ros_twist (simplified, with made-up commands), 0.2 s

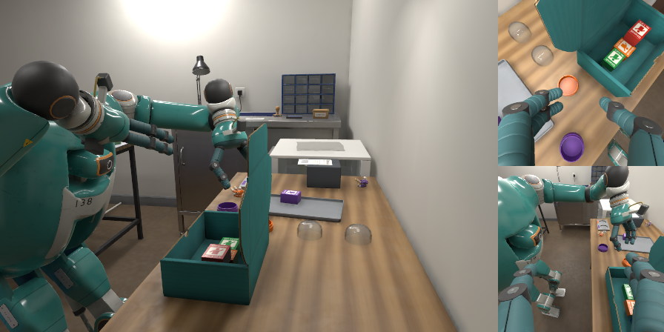R 384 -175 245, -14 88 -46, 99 17 2, 126, tips 0 -75 146, 12 74 147, -12 74 147. L 529 44 120, 32 -34 -88, -72 -69 1, 53, tips 0 36 145, 12 -35 147, -12 -34 147. Base. Camera 772 -741 363, -26 93 -24, 96 26 -2

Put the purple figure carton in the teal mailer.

right_twist: {linear: {x: 0.000, y: 0.000, z: 0.000}, angular: {x: 0.00, y: 0.00, z: 0.00}}
right_gripper: {position: 0.126}
right_thumb: {thumb_x: 0.000, thumb_y: 0.000, thumb_z: 0.000}
right_index: {index_x: 0.000, index_y: 0.000, index_z: 0.000}
right_middle: {middle_x: 0.000, middle_y: 0.000, middle_z: 0.000}
left_twist: {linear: {x: 0.036, y: 0.220, z: -0.012}, angular: {x: 0.01, y: 0.01, z: 0.70}}
left_gripper: {position: 0.054}
left_thumb: {thumb_x: 0.000, thumb_y: 0.000, thumb_z: 0.000}
left_index: {index_x: 0.000, index_y: 0.000, index_z: 0.000}
left_middle: {middle_x: 0.000, middle_y: 0.000, middle_z: 0.000}
cmd_vel: {linear: {x: 0.000, y: 0.000}, angular: {z: 0.00}}
